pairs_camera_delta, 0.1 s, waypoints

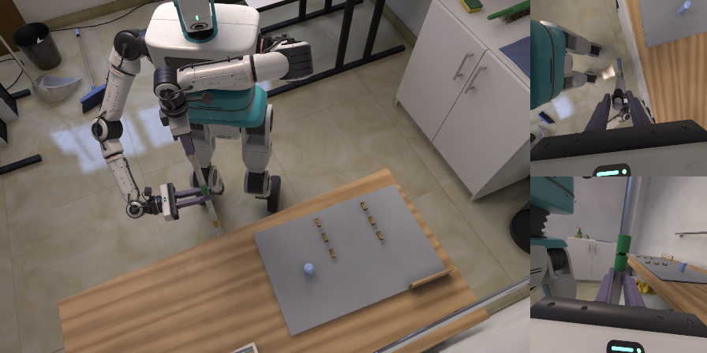R -204 62 1423, 97 -21 9, 23 84 -49, 21. L -221 -93 1146, 2 48 88, 24 85 -47, 38. Base. Camera 1309, -3 -50 -87

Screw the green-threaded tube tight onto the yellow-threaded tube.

R: position x=+0 y=+0 z=+1 rotation rx=-0.1 ry=+0.2 rz=+0.2 grip=-21 | L: position x=+0 y=-1 z=+1 rotation rx=-0.9 ry=-20.6 rz=-36.6 | base forward=+0 left=+0 turn_left=+0.0
